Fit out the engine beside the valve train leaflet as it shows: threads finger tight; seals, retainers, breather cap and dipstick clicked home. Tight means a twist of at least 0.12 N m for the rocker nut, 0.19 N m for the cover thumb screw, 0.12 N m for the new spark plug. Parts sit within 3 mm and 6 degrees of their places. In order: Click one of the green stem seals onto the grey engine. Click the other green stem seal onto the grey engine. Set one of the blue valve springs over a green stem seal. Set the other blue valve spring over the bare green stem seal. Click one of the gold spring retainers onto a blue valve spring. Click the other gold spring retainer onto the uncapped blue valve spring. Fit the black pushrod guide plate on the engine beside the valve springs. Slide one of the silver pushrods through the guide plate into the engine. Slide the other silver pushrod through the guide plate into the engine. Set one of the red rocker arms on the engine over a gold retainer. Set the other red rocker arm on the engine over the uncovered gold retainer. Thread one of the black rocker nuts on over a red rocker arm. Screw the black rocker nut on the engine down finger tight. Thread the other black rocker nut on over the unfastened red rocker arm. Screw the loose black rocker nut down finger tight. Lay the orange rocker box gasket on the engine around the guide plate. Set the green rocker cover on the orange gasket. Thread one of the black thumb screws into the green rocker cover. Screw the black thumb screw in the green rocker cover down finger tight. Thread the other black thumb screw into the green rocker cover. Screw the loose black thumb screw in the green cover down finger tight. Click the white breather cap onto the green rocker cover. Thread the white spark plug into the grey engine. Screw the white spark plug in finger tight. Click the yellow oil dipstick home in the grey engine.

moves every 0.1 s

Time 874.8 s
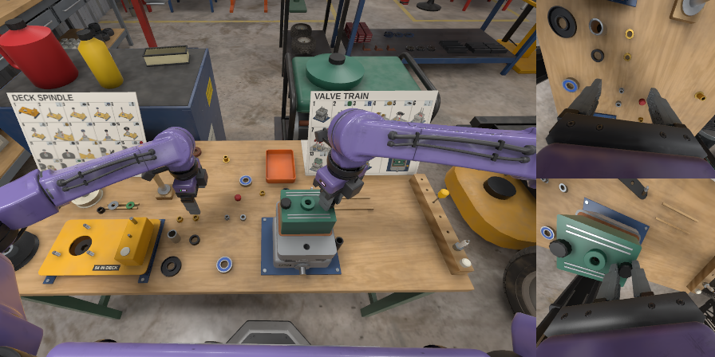C553 R537620323500600500589500545024e612552287 L449647341500600500499500600080e387581286

R500501500500578500500
R500501499500577500500e495480496
R499501499500577500500
R499501499500577500500
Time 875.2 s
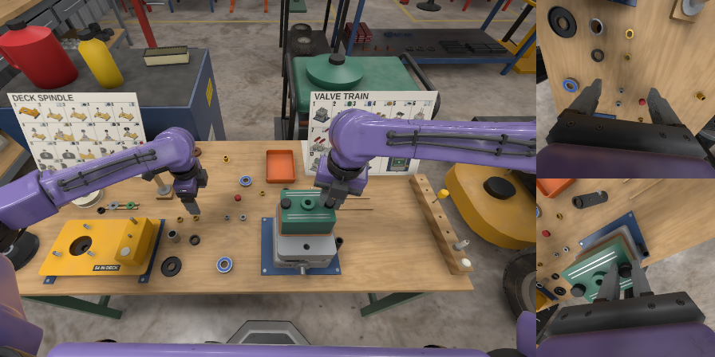C553 R537620323500600500593500463024e610545285 L449647341500600500499500600080e387581286

R499500500500578500500e491478496
R499500500500578500500
R499500500500578500500
R499500500500577500500e486475494
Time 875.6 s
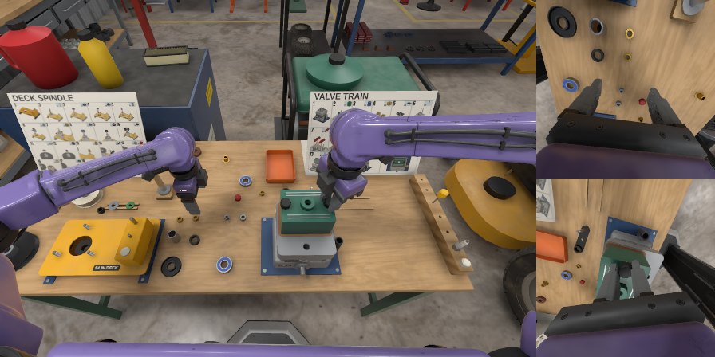C553 R537620323500600500535500406024e606538284 L449647341500600500499500600080e387581286

R499500500500577500500
R499500500500577500500e483474493
R499500500500577500500
R499500500500578500500e477472492
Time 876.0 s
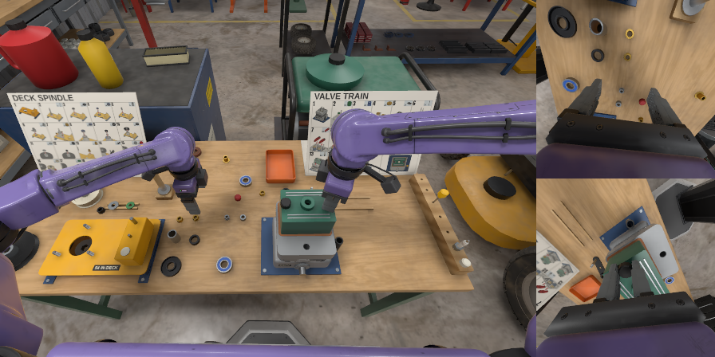C553 R537620323500600500454500411024e601530282 L449647341500600500499500600080e387581286

R499500501500578500500
R499500501500578500500e471471491
R499500501500577500500
R499500501500577500500e466473489
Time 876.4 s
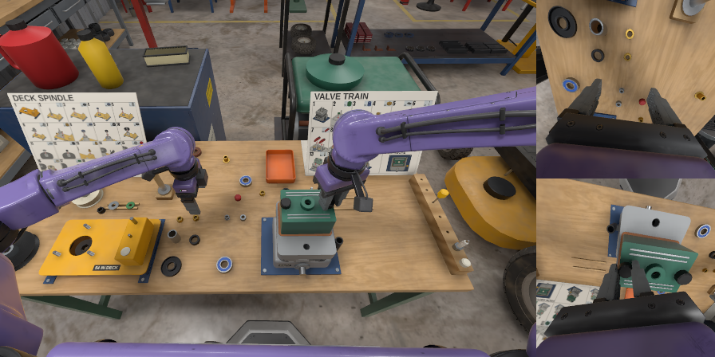C553 R537621323500600500403500475024e593520279 L449647341500600500499500600080e387581287

R499500501500573500500
R499500501500554500500
R499500501500532500500
hold
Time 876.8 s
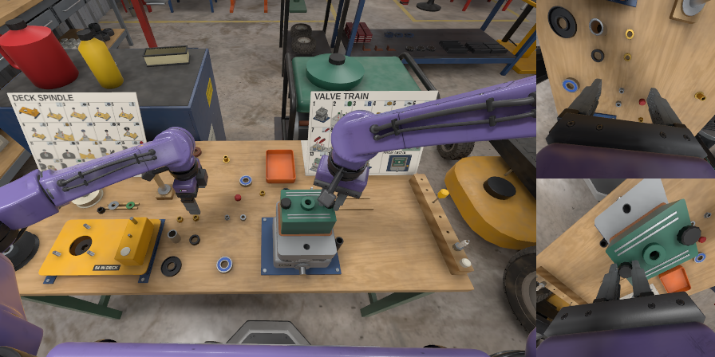C553 R537620322500600500408500539024e584514276 L449647341500600500499500600080e387581286

hold
R500500501
hold
R500500501500499500510
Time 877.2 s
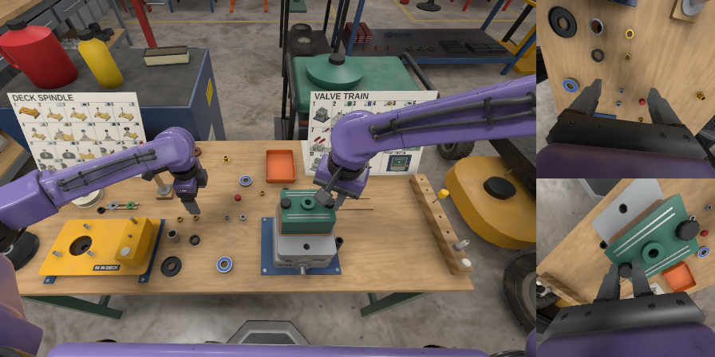C553 R537620322500600500410500543024e583513275 L449647341500600500499500600080e387581286

hold
hold
hold
R500500499500496500500
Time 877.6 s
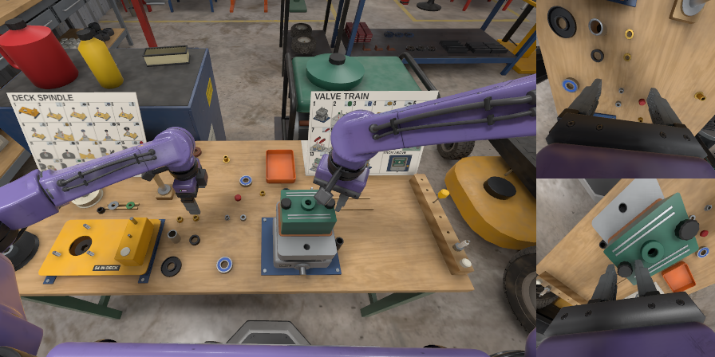C553 R537620323500600500409500542034e584513275 L449647341500600500499500600080e387581286

R500500499500477500500e513509505
R500500500500454500500
R500500500500436500500e532524512
R501500501500427500500
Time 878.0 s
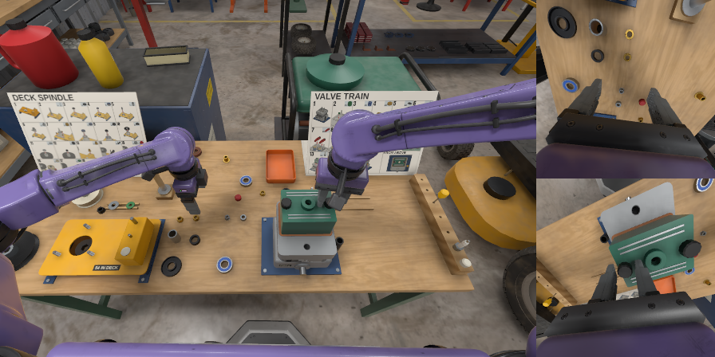C553 R537620322500600500400500506034e589517277 L449647341500600500499500600080e387581286

R501500500501424500500e533530512
R500500500501423500500
R500500500501423500500e527531510
R500500500500423500500
